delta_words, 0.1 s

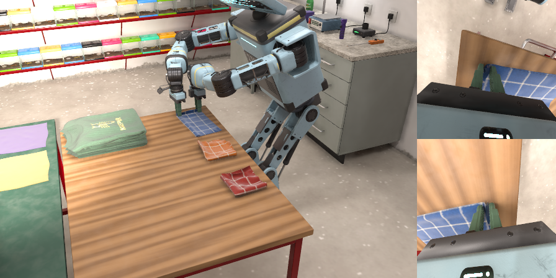R -171 900 1812, 3 100 -8, -42 8 91, 13. L -68 899 1857, 3 100 -7, 41 -8 -91, 15. Base. Camera 1693, -1 50 86, 100 2 0

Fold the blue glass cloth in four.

R right 2 down 3 near 5 tipnear 1 tipright 1 close 4 L right 1 down 3 near 4 tipnear 1 close 5 B500500500
